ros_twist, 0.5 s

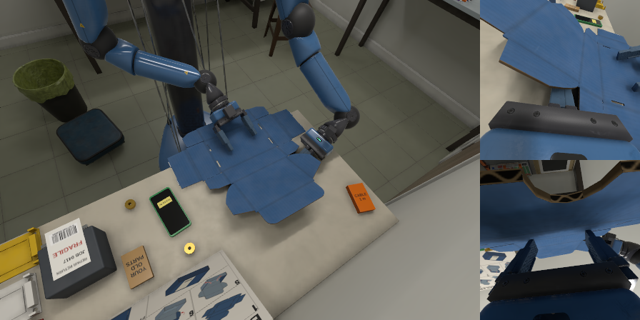R 416 5 821, 87 14 -48, -16 99 0, 94. L 579 105 820, 11 -89 -44, -99 -13 0, 0. Base. Camera 773 -260 1453, -40 30 -87, 51 86 6

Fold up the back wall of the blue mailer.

right_twist: {linear: {x: 0.000, y: 0.000, z: 0.000}, angular: {x: 0.00, y: 0.00, z: 0.00}}
right_gripper: {position: 0.094}
left_twist: {linear: {x: -0.034, y: -0.015, z: 0.057}, angular: {x: -0.05, y: -0.01, z: -0.19}}
left_gripper: {position: 0.001}
cmd_vel: {linear: {x: 0.000, y: 0.000}, angular: {z: 0.000}}
